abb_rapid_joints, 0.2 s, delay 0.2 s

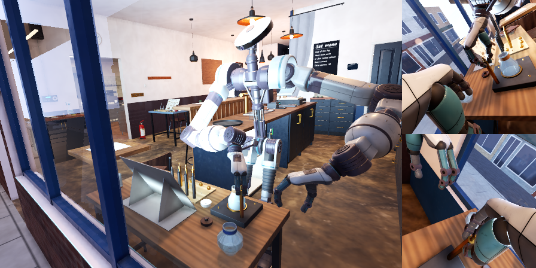R joints 52 13 -70 103 17 -74 45, 566 215 880, 3 3 -100, 85 52 4, 5, tips 20 44 152, 33 71 154, 8 67 153. L joints 31 74 -43 94 128 -44 -78, 568 431 892, 13 -23 -96, -47 84 -26, 68, tips 21 -14 153, 34 -102 155, 9 -102 154. Torso joints 554. Base. Camera 1310 658 1338, -73 -65 -22, -65 76 -6
T_ROB_R: MoveAbsJ [51.8,13.0,-70.0,102.9,17.3,-74.3,45.2], vmax, fine, tool0;
T_ROB_R: g_MoveTo 4.7;
T_ROB_R: Set_thumb [20.3,44.0,152.3];
T_ROB_R: Set_index [33.5,71.3,154.3];
T_ROB_R: Set_middle [7.9,67.0,152.8];
T_ROB_L: MoveAbsJ [31.3,74.1,-42.8,93.6,128.1,-43.7,-78.0], vmax, fine, tool0;
T_ROB_L: g_MoveTo 67.7;
T_ROB_L: Set_thumb [21.3,-14.0,153.2];
T_ROB_L: Set_index [33.6,-102.0,154.6];
T_ROB_L: Set_middle [8.7,-102.2,154.5];
Set_torso [553.6];
Set_base [0.0,0.0,0.0];

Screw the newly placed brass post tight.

T_ROB_R: MoveAbsJ [51.0,11.9,-70.1,103.0,13.7,-76.9,48.2], vmax, fine, tool0;
T_ROB_R: g_MoveTo 7.6;
T_ROB_R: Set_thumb [20.4,42.4,153.0];
T_ROB_R: Set_index [33.5,72.3,154.3];
T_ROB_R: Set_middle [7.9,69.3,153.1];
T_ROB_L: MoveAbsJ [31.3,74.1,-42.8,93.5,128.3,-43.7,-78.2], vmax, fine, tool0;
T_ROB_L: g_MoveTo 67.9;
T_ROB_L: Set_thumb [21.3,-14.1,153.3];
T_ROB_L: Set_index [33.6,-102.2,154.6];
Set_base [-0.1,0.2,0.0];
